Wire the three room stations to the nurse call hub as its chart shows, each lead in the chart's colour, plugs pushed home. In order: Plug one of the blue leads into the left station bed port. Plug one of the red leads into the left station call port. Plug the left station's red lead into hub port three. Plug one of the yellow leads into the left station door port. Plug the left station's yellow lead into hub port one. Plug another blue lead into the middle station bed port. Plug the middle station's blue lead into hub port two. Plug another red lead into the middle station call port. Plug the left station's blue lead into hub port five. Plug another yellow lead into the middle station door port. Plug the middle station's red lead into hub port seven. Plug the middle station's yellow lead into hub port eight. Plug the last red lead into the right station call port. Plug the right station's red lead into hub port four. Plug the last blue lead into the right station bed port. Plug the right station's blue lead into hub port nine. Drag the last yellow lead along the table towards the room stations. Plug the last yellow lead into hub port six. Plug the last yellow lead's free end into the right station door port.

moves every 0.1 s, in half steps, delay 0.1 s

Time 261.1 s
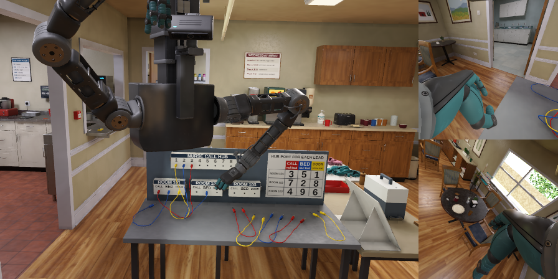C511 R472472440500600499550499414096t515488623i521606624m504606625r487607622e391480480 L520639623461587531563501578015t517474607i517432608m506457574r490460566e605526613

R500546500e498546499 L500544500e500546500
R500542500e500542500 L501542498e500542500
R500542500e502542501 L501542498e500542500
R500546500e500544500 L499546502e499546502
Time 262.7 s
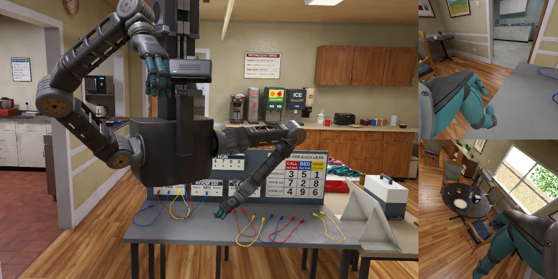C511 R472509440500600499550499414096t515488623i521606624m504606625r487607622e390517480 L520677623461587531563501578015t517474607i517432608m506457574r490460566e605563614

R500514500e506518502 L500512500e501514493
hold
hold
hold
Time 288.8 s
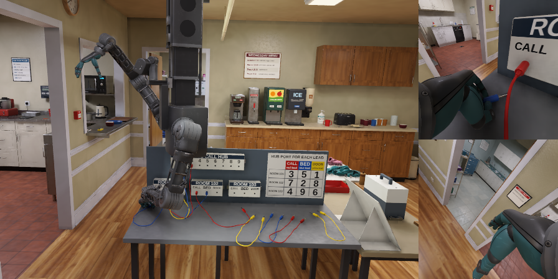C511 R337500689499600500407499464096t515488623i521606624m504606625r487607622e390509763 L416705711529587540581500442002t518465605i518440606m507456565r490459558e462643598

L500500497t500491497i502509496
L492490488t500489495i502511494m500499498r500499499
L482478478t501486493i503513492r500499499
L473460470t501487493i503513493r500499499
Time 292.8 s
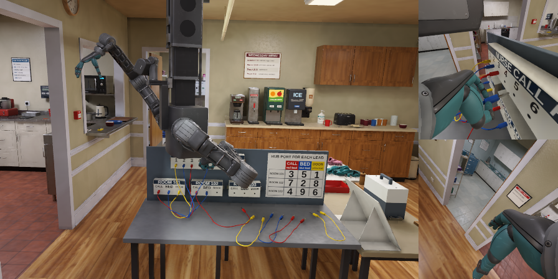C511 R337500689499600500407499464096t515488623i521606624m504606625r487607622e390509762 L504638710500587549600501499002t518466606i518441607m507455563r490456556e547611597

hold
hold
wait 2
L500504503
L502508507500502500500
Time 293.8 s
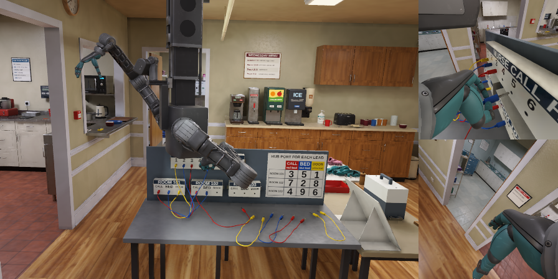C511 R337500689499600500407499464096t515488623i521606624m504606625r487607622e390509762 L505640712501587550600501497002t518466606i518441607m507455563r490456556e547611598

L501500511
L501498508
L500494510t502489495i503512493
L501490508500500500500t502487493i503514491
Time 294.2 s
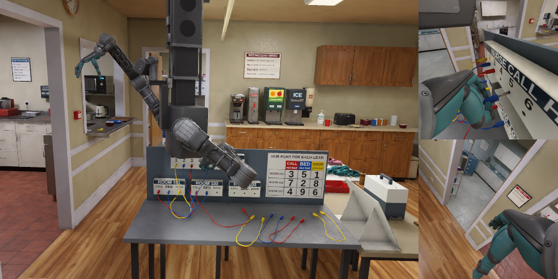C511 R337500689499600500407499464096t515488623i521606624m504606625r487607622e390509762 L505641713501587549600501497002t517466606i518441607m507455563r490456556e547612600

L501490508t503484492i502515490
L505490504t502482490i500517488
Lt504483490
Lt504482490
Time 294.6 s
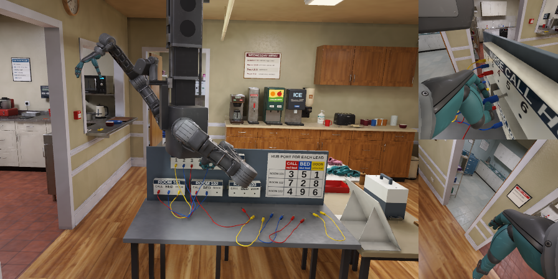C511 R337500689499600500407499464096t515488623i521606624m504606625r487607622e390509762 L505639715501587549600501497002t517466606i519441607m507455563r490456556e547611601

Lt503486493i503514491m500500499
Lt502491496i501510494r500500499
Lt502490495i502510493
Li502510494
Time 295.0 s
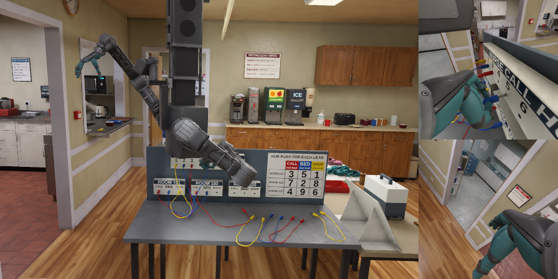C511 R337500689499600500407499464096t515488623i521606624m504606625r487607622e390509762 L505639715501587549600501497002t517466606i518441607m507455562r490456555e548611601

Li502510493r500500501
Lt502491496i502510494
hold
L497500503m500500501
L498500506t502490495i502510493
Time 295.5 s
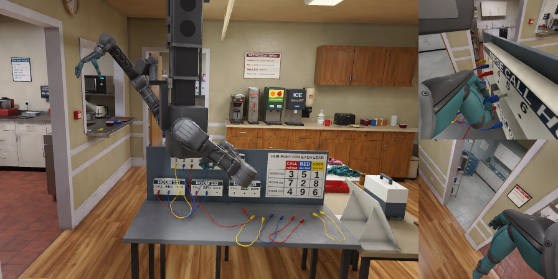C511 R337500689499600500407499464096t515488623i521606624m504606625r487607622e390509762 L505639715501587549600501497002t517466606i518441607m507455562r490456556e548611601

L498500512t503487494i503512492
L500500516t503485492i503514490r500501500
L500498518t503483491i503516489
L506498521t503481489i500518488
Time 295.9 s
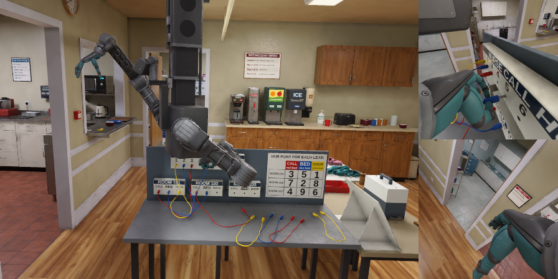C511 R337500689499600500407499464096t515488623i521606624m504606625r487607622e390509762 L504639716501587549600501497002t517466606i522441606m507455563r490457556e548611604

L503498521t505479487i503519486
L499498517
L502498523
L502498525
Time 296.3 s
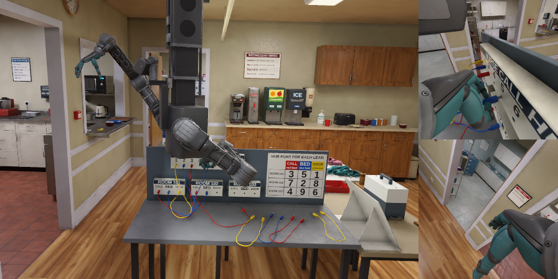C511 R337500689499600500407499464096t515488623i521606624m504606625r487607622e390509762 L505639718501587549600501497002t516466606i518441607m507455563r490457556e548611606

L503496528
L503498528t504479486i504519487
L502498525e493508521
L502498525e491514521
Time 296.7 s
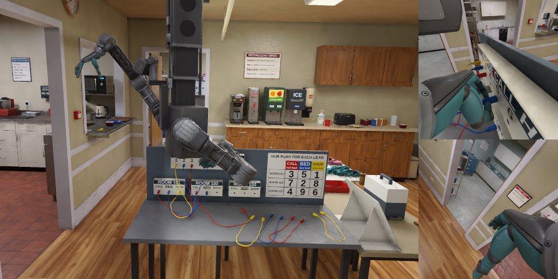C511 R337500689499600500407499464096t515488623i521606624m504606625r487607622e390509762 L505639721501587549600501497002t515465606i518441607m507455563r490457556e548612609

Le492510516
hold
hold
hold
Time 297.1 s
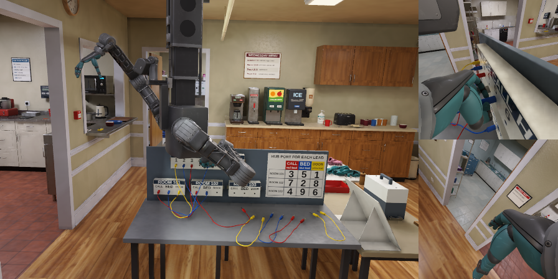C511 R337500689499600500407499464096t515488623i521606624m504606625r487607622e390509763 L505639722501587549600501497002t513465605i519440607m507455563r490457556e547613610

hold
L501500508t504489495i502511495
L500500497t501500500i500501500
L499502494t500502500i500498500
Lt499505500i499496499
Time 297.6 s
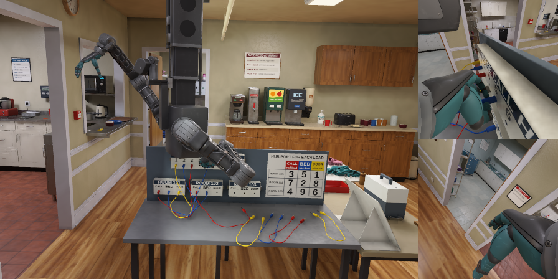C511 R337500689499600500407499464096t515488623i521606624m504606625r487607622e390509763 L505639722501587549600501497002t514465605i519441608m507455563r490457556e546613608

Lt499505501i499495499
hold
Lt501502500i499498500m500501504r500501503
Lt503501500i500499501m500502507r500501505
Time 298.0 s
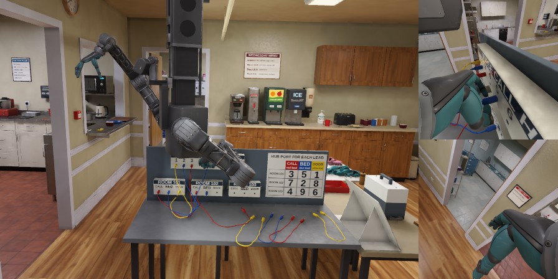C511 R337500689499600500407499464096t515488623i521606624m504606625r487607622e390509763 L505639721501587549600501497010t513470606i518436607m507455563r490457556e546613608

Lm500502507r500501505
L501496498t503500501m500500506r500501506
L501492496m500499505r500501505
L501486493t501500500i499500500r500501504
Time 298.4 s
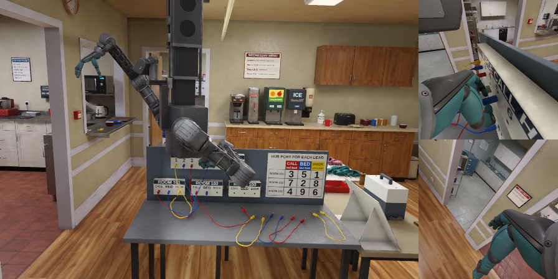C511 R337500689499600500407499464096t515488623i521606624m504606625r487607622e390509763 L505639721501587549600501497010t516471606i518435608m507457571r490459562e546613608

L500478487t500503500i499497500
L506466474500502500500
L517464457500504500500i500498500
L543482445500508500500
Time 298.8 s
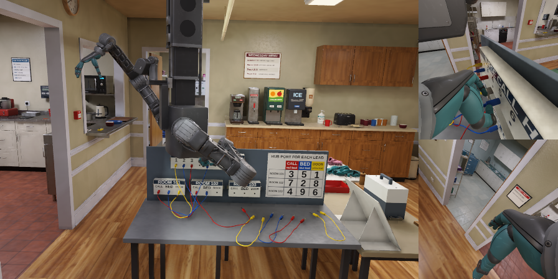C511 R337500689499600500407499464096t515488623i521606624m504606625r487607622e390509763 L505634718501587549600501496014t517473607i517432608m507456574r490460566e548611605

L567508441500514500500
L578536443500516500500
L576556446500518500500
L570568449500518500500
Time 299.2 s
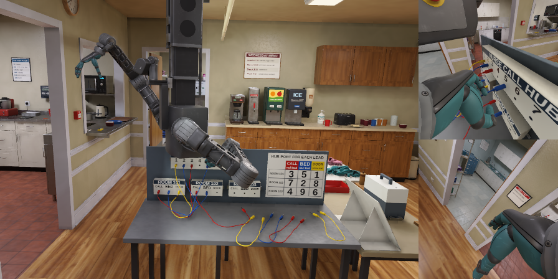C511 R337500689499600500407499464096t515488623i521606624m504606625r487607622e390509763 L517635707505587549599501488015t517474607i517432608m507456574r490460566e547608590

L566572451500516500500
L566572451500516500500
L568572452498516499500e471502453
L568572452498516499500
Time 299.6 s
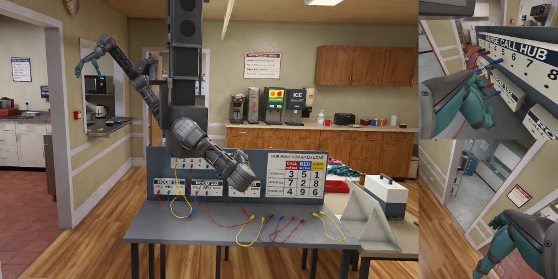C511 R337500689499600500407499464096t515488623i521606624m504606625r487607622e390509763 L531649696511587548597501476015t517474607i517432608m507456574r490460566e541608576

L565572452500514500500
L566572451500514500500
L566574451500516500500
L565574452500516500500
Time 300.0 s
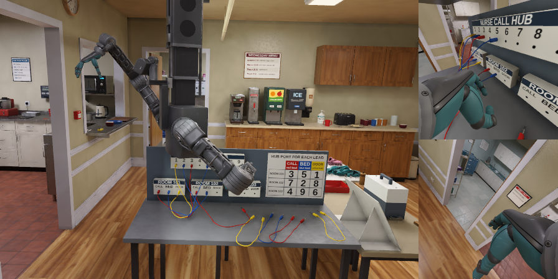C511 R337500689499600500407499464096t515488623i521606624m504606625r487607622e390509763 L545664686516587547594501466015t517474607i517432608m507456574r490460566e536608569

L564574454500518500500
L561574457498516499500
L557576459498512499500
L555576462500510500500
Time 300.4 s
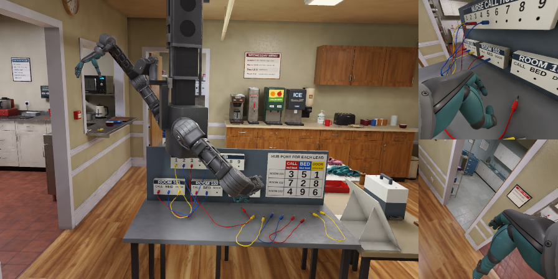C511 R337500689499600500407499464096t515488623i521606624m504606625r487607622e390509763 L558679676521587544590501455015t517474607i517432608m507456574r490460566e533609566

L549574465500510500500
L530550476500508500500
L512522489
hold
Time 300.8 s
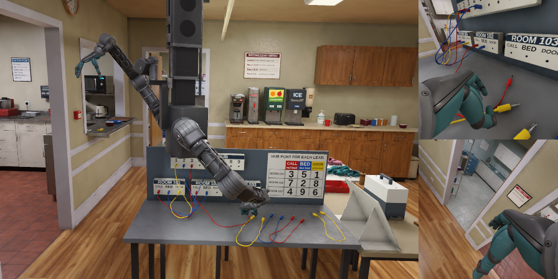C511 R337500689499600500407499464096t515488623i521606624m504606625r487607622e390509763 L568693670524587543586501450015t517474607i517432608m507456574r490460566e531613569

L502500501
hold
hold
hold
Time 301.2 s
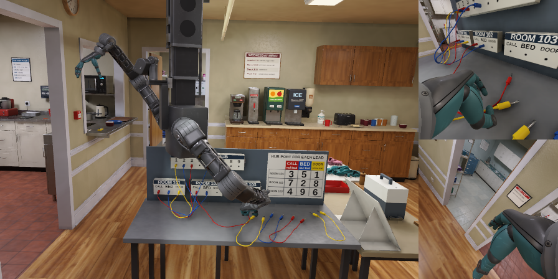C511 R337500689499600500407499464096t515488623i521606624m504606625r487607622e390509763 L568693669524587543586501449015t517474607i517432608m507456574r490460566e531614569

L510506516t500498499i500502499
L520510529500502500500t500495498i500504498m500500498r500500499
L525512542500504500500t500498499i500501499m499500500r500500501
L525514539498504499500t501497499i501503499m500500499r500500499
L524516537498504499500t501502501i500499501m500500501r500500501
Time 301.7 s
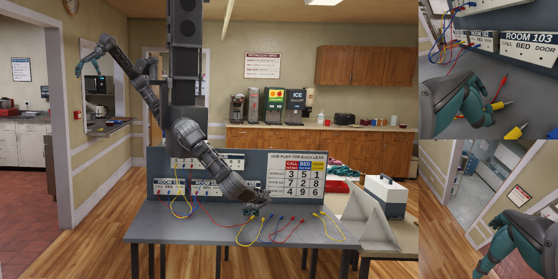C511 R337500689499600500407499464096t515488623i521606624m504606625r487607622e390509763 L572695675525587542585501448011t517471605i518434606m506456573r490460566e534617576

L525514539500504497500t500502501m500500501
L524516537
L522518533500504500500
L513520521
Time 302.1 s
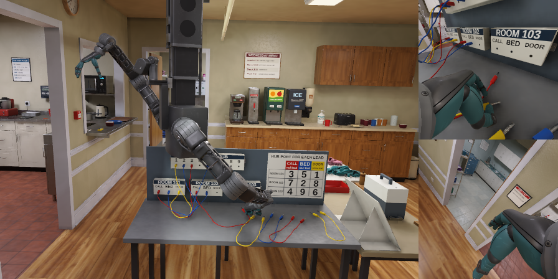C511 R337500689499600500407499464096t515488623i521606624m504606625r487607622e390509763 L577699683527587542584500446012t517473606i518434607m506456574r490460566e536620585

L505522509
L497522497
L495518493
L491510485
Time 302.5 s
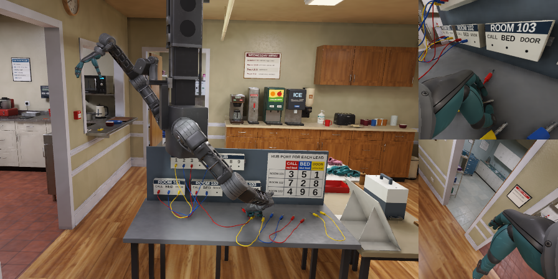C511 R337500689499600500407499464096t515488623i521606624m504606625r487607622e390509763 L579702685527587541584500445012t517473606i518434607m506456574r490460566e535621588

L487510479t500502500i500498500
L485510474
L486508476t500501500
L486508476
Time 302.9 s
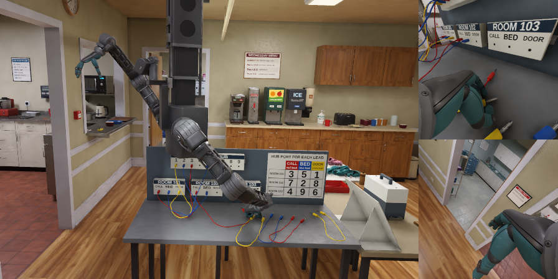C511 R337500689499600500407499464096t515488623i521606624m504606625r487607622e390509763 L577703683527587541583500445015t517474606i518432607m506456574r490460565e535621585

L488504480
L488504480
L490504481m500500502
L493506486
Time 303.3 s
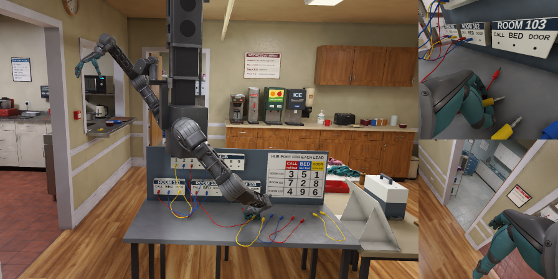C511 R337500689499600500407499464096t515488623i521606624m504606625r487607622e390509763 L574703679527587541584500445015t517474606i518432607m506456573r490460566e533620581

L497506495i499500500
Li499500501m500500499
hold
hold
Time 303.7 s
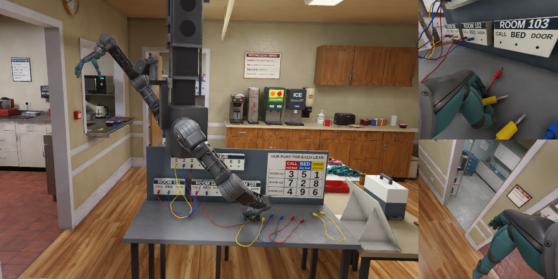C511 R337500689499600500407499464096t515488623i521606624m504606625r487607622e390509763 L574704677527587541583500445015t517474606i517432607m506456574r490460566e532620580

hold
L498502496
L498500496t500496499i500503499r500500499
Lt500495500i500504500r500501500
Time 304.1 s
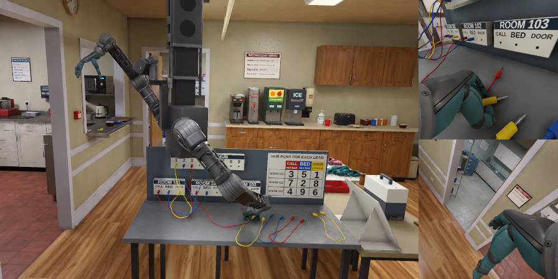C511 R337500689499600500407499464096t515488623i521606624m504606625r487607622e390509763 L574704677527587541583500445014t517474606i517432607m506456574r490460566e532620580

Li500504500r500501500
Li500504501r500500501
Li500504501r500499500
Lt500499500i500504500
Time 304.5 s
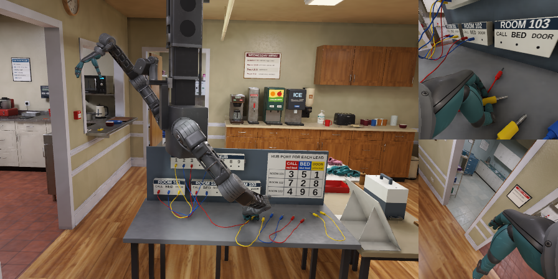C511 R337500689499600500407499464096t515488623i521606624m504606625r487607622e390509763 L573704677527587541584500445008t517469606i518436607m506456574r490460566e532620580

Lt500498500i500505500
Lt500497500i500505500
Lt500497500i500505500
Lt501496498i501505498
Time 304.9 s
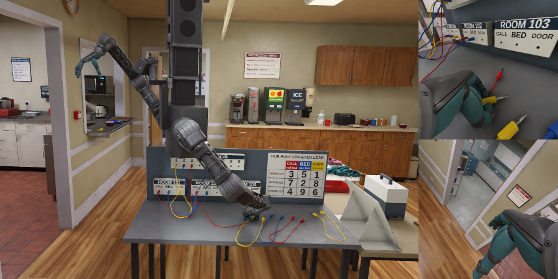C511 R337500689499600500407499464096t515488623i521606624m504606625r487607622e390509763 L573703677527587541584500445004t517468606i518440608m506456574r490459566e532620580

Lt502487493i503513493m500500497r500500497
Lt503479487i505519487
Lt503478486i503521485m500500497r500500497
Lt502478486i501521485m500500497r500500497
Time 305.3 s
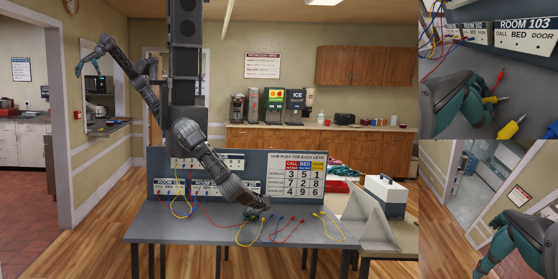C511 R337500689499600500407499464096t515488623i521606624m504606625r487607622e390509763 L573704677527587541584500445002t518466606i522442608m506456571r490459564e532620580

Lt503478486m500500497
Lm500500497r500500497
Lm500500497r500500497
L500500500
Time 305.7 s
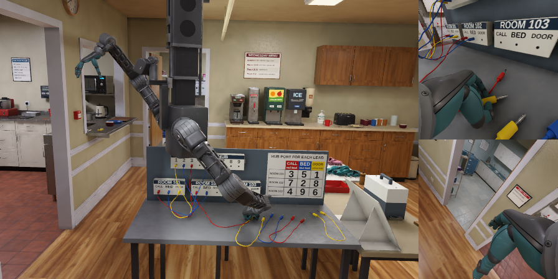C511 R337500689499600500407499464096t515488623i521606624m504606625r487607622e390509763 L574703677527587541584500445001t518465606i519442608m506456568r490459561e532620580

L499488502t503478485i504522485m500500497r500499497
L497476500
L493462502500494500500t502481488i503519487m500500497r500499498
L486458501500488500500t502485492i503515491m500499497r500499498
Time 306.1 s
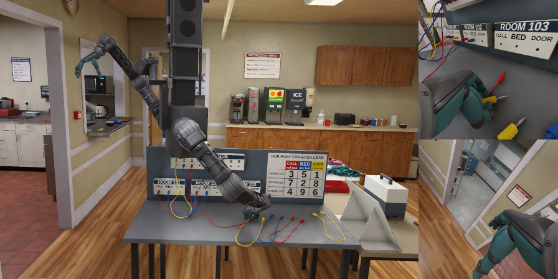C511 R337500689499600500407499464096t515488623i521606624m504606625r487607622e390509763 L573701677527587541584500445001t518465607i519442609m506456565r490458557e533619579

L479454506500482500500t501489494i502511493
L476456504500480500500m500499499r500499499
L483468504500486500500
L493486502
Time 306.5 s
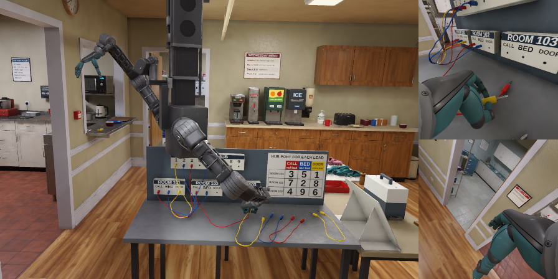C511 R337500689499600500407499464096t515488623i521606624m504606625r487607622e390509763 L569692678522587544589500455002t517465607i519442609m506455562r490457555e535615576

L497498500500498500500
L500500500
hold
hold
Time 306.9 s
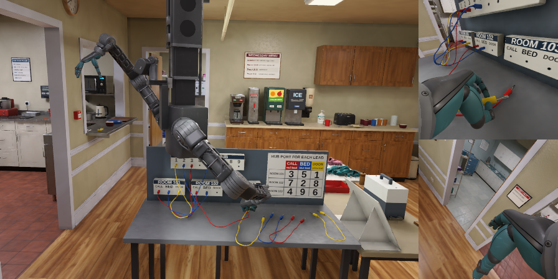C511 R337500689499600500407499464096t515488623i521606624m504606625r487607622e390509763 L568691678521587544590500457002t517466607i520442609m506455562r490457555e535615575

hold
L462490521500490500500
L426482543500480500500
L405476556500476500500
L406476555500476500500
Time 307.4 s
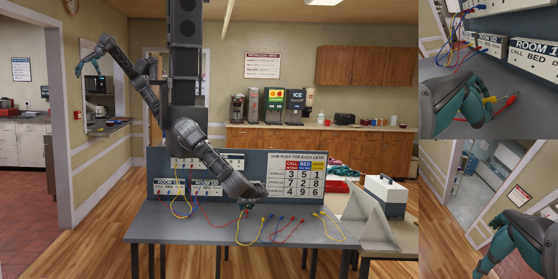C511 R337500689499600500407499464096t515488623i521606624m504606625r487607622e390509763 L561689682518587546593500463002t517466607i520442609m506455562r490457555e535615576

L407476553502474501500e501516527
L407476553502474501500
L406476555500476500500
L410476556500476500500
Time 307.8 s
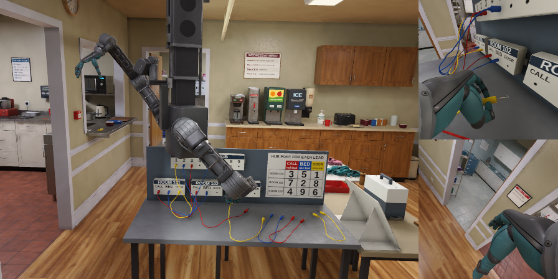C511 R337500689499600500407499464096t515488623i521606624m504606625r487607622e390509763 L539683695509587549598500482002t517466607i520442609m506455562r490457555e536618583

L415480557499476502500
L425486557499478502500
L453500554500486500500
L479514548
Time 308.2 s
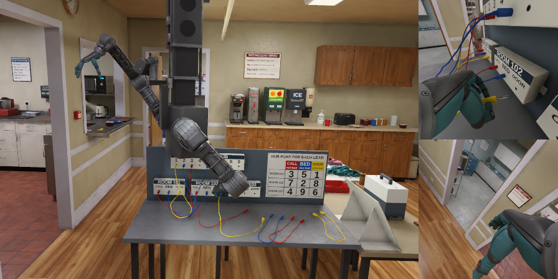C511 R337500689499600500407499464096t515488623i521606624m504606625r487607622e390509763 L524680705502587549600500497002t517466607i520442609m506455562r490457555e538620592

L496514530
L500506513
hold
hold
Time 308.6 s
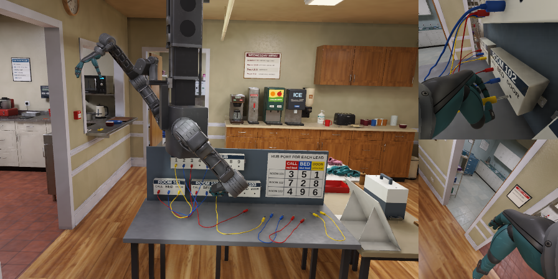C511 R337500689499600500407499464096t515488623i521606624m504606625r487607622e390509763 L521682712501587549600500499002t517466607i520442609m506455562r490457555e538622599

hold
hold
L500500500
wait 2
L500504503500496500500
L501508506500490500500
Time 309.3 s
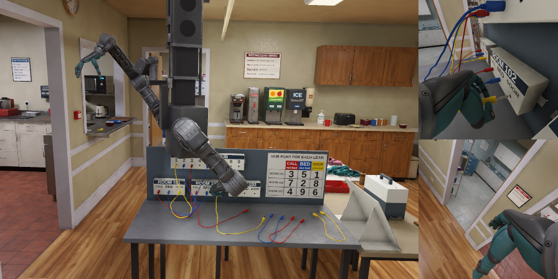C511 R337500689499600500407499464096t515488623i521606624m504606625r487607622e390509763 L521682712501587549600500499002t517466607i520442609m506455562r490457555e538622599

L501512506500488500500
L501510506500488500500
L501508506
L501502511
